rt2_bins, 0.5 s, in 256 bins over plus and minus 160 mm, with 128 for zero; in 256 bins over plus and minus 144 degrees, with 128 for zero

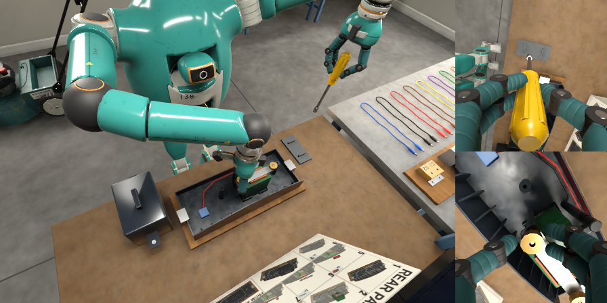R 479 -22 153, -2 1 -100, -85 53 2, 29, tips 0 -23 145, 12 23 147, -12 23 147. L 391 317 364, 0 0 -100, 99 16 0, 13, tips 0 16 145, 12 -12 145, -12 -16 146. Base. Camera 704 -227 742, -46 31 -83, 47 88 6

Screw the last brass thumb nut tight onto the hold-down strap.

0 128 131 128 128 128 185 211 128 131 128 128 124 128 128 124 128 128 128 128 128 128 128 255 128 129 128 128 128 128 128 128 128 128 128 128
